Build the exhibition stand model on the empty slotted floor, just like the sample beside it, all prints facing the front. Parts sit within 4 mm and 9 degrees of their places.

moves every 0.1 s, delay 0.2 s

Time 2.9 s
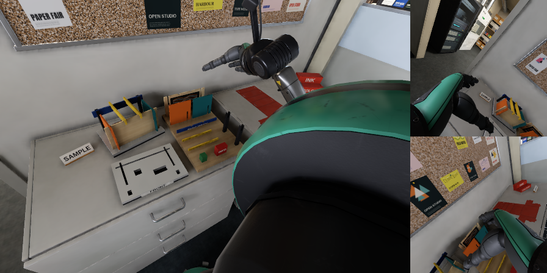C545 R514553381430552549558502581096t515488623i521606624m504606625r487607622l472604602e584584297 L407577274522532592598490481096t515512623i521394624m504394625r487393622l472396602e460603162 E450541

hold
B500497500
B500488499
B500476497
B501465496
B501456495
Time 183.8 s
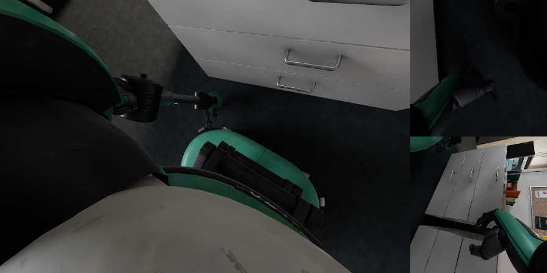C574 R620572212551570550430500571042t515518625i524575625m506576625r490540566l478539560e564477143 L436723293446584500419448473027t564439603i527356597m504437626r487437622l466444609e432588275 E534563

Lt503501499
L500500500
L500501501t502500499
Lt502500499
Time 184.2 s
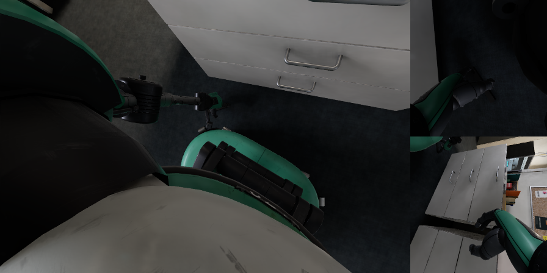C574 R620572212551570550430500571042t515518625i524575625m506576625r490540566l478539560e564477143 L436723293445583501420447472027t567439602i527356597m504437626r487437622l466444609e432588274 E534563

Lt502500499
Lt502500499
L500501500
Lt502499499
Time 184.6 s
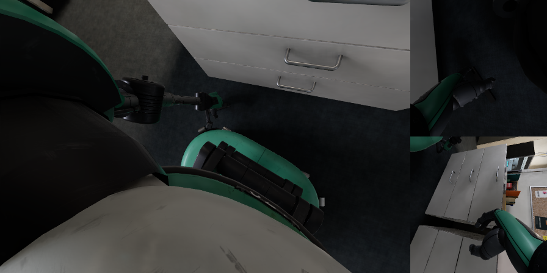C574 R620572212551570550430500571042t515518625i524575625m506576625r490540566l478539560e564477143 L436724294445583501420447472027t570439601i527356597m504437626r487437622l466444609e433588274 E534563

Lt501499499
L499500500t501499498
Lt501499498
Lt501499498
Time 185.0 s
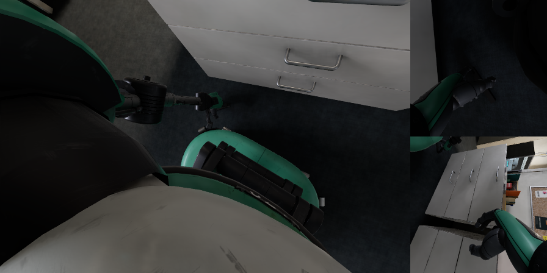C574 R620572212551570550430500571042t515518625i524575625m506576625r490540566l478539560e564477143 L436724294445583501420447472026t572438600i527356597m504437626r487437622l466444609e434588274 E534563

L500501500t500498498
Lt501498498
hold
Lt502499499i500501501
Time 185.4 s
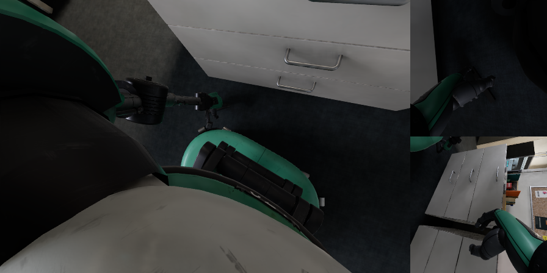C574 R620572212551570550430500571042t515518625i524575625m506576625r490540566l478539560e564477143 L436724294445583501420447472025t572437597i527356596m504437626r487437622l466444609e435589274 E534563

Lt502500499
Lt503501499i500501502
Lt503501499
Lt502500499
Lt502500498i500501501
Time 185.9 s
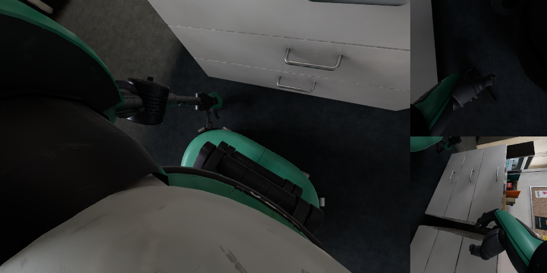C574 R620572212551570550430500571042t515518625i524575625m506576625r490540566l478539560e564477143 L436724294445584501420447472024t576437595i527356597m504437626r487437622l466444609e435589274 E534563

Lt500493493i501496494
Lt506506499
Lt513516500i501496493
Lt513515499i500501500
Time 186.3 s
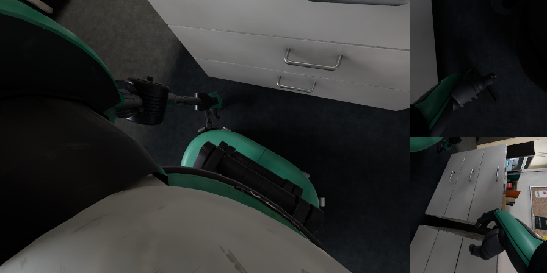C574 R620572212551570550430500571042t515518625i524575625m506576625r490540566l478539560e564477143 L436724294445584501420447472023t578434591i527354593m504437626r487437622l466444609e435589274 E534563

Lt508510499i499503504
Lt504505500i499503505
Lt503503500
Lt502502500
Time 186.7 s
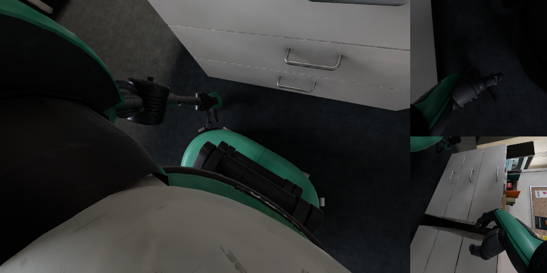C574 R620572212551570550430500571042t515518625i524575625m506576625r490540566l478539560e564477143 L436724294445583501420447472039t591450591i527355595m504437626r487437622l466444609e435589274 E534563

Li500502503
Li500503503
Lt500501500i500503504
Li500503502
hold
Li501498497
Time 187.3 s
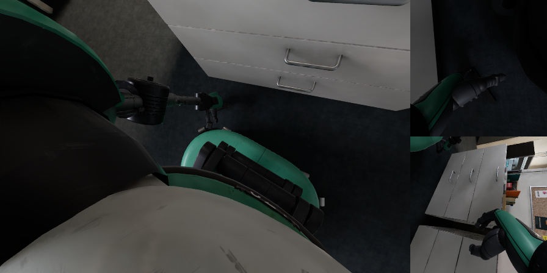C574 R620572212551570550430500571042t515518625i524575625m506576625r490540566l478539560e564477143 L436724294445584501420447472040t593452591i527357598m504437626r487437622l466444609e435589274 E534563

hold
Li501496496
Li500499500
Lt502503500i499501501
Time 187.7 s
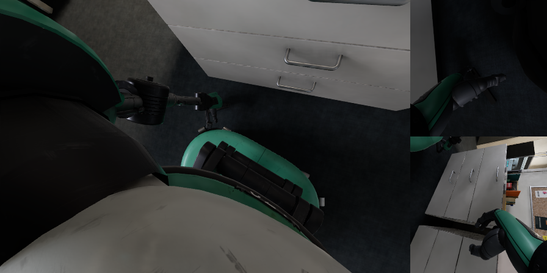C574 R620572212551570550430500571042t515518625i524575625m506576625r490540566l478539560e564477143 L436724294445583501420447472041t593453591i527355595m504437626r487437622l466444609e435589274 E534563

L501500500501501501500i499501501
hold
L500500499t502503500i500501501
Lt502503500
hold
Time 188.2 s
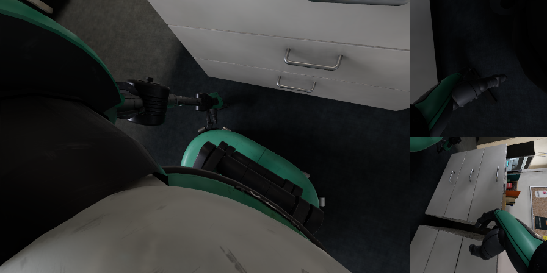C574 R620572212551570550430500571042t515518625i524575625m506576625r490540566l478539560e564477143 L436724294444583502420447472044t595455591i527356595m504437626r487437622l466444609e436589273 E534563

Lt501503500
Lt501503500
Lt501503500
Lt501503500
Lt501503500
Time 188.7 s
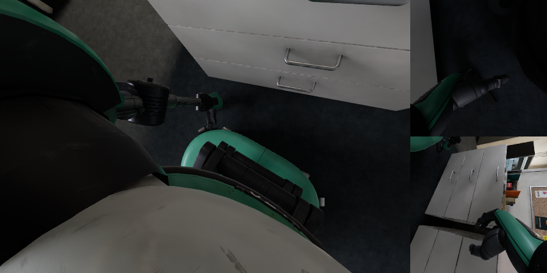C574 R620572212551570550430500571042t515518625i524575625m506576625r490540566l478539560e564477143 L436724293444583502420447472049t598461592i527357597m504437626r487437622l466444609e435589273 E534563

Lt501503500
L500499500
L500498500
L499497500t500501500
L498497500
L496497500
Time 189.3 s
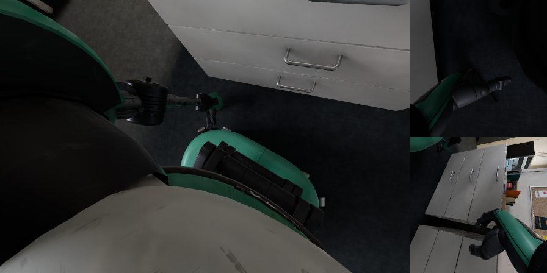C574 R620572212551570550430500571042t515518625i524575625m506576625r490540566l478539560e564477143 L436724293444583502420447472051t598464592i527357597m504437626r487437622l466444609e433588273 E534563

L497499499t499499501
L496500499
hold
hold
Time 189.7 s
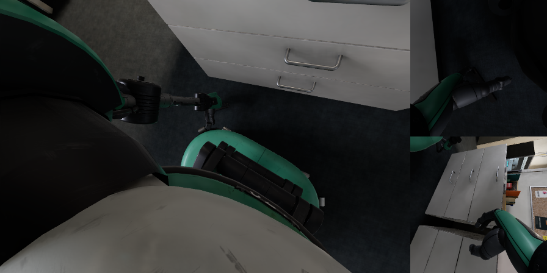C574 R620572212551570550430500571042t515518625i524575625m506576625r490540566l478539560e564477143 L435723293444583502420447472052t598464592i527357597m504437626r487437622l466444609e431588274 E534563

L499500500t500501500
hold
hold
Lt500500501
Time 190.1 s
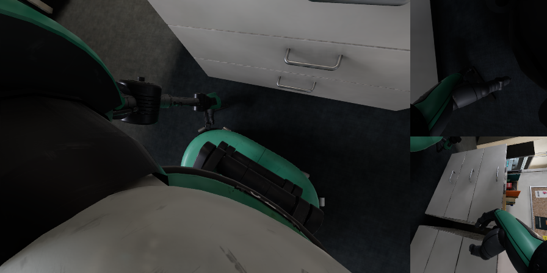C574 R620572212551570550430500571042t515518625i524575625m506576625r490540566l478539560e564477143 L434723293444583502420447472052t597464593i527357597m504437626r487437622l466444609e431588273 E534563

Lt499499501
Lt500500501
Lt501503500
L500500500t501503500
Lt499503502
L500501500t498503503
